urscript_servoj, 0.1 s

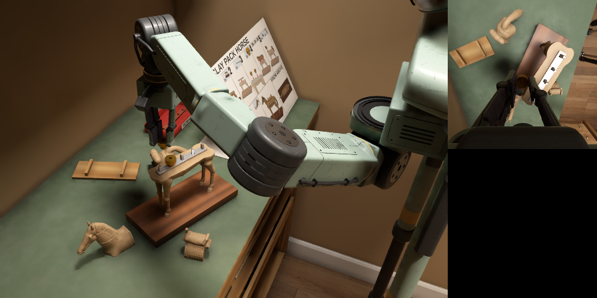R joints -69 114 76 101 64 98 -129, 678 102 199, 1 0 -100, -100 -3 -1, 23. Torso joints 607. Base. Camera 228 809 792, 31 -74 -60, -91 -41 2
servoj([-1.1984, 1.9823, 1.3236, 1.7657, 1.1204, 1.7103, -2.2565])
rq_move(207)
set_torso([0.607])
set_base([0.000, 0.000, 0.0000])

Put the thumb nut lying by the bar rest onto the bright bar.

servoj([-1.2828, 2.0111, 1.2259, 1.8786, 1.0353, 1.7319, -2.4633])
rq_move(227)
set_torso([0.606])
set_base([0.000, 0.000, 0.0001])
